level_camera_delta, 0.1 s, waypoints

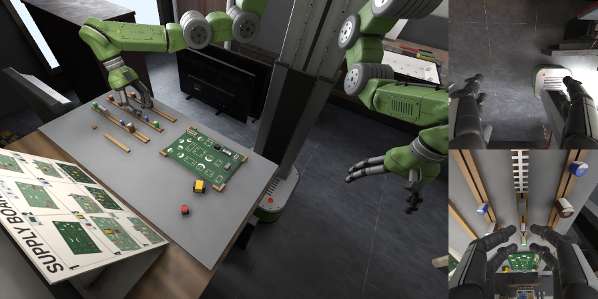R -285 503 616, 36 90 -25, 57 0 82, 22, tips 18 -19 147, 18 19 147, -18 18 147, -18 -18 146. L 437 461 274, 0 100 0, -82 0 57, 126, tips 18 74 147, 18 -74 147, -18 -74 147, -18 74 147. Base. Camera 579, 4 76 65, 100 -5 0

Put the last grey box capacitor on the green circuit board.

R484502511500499501501i500500500m500500500r500500500 L501500500 B500501500
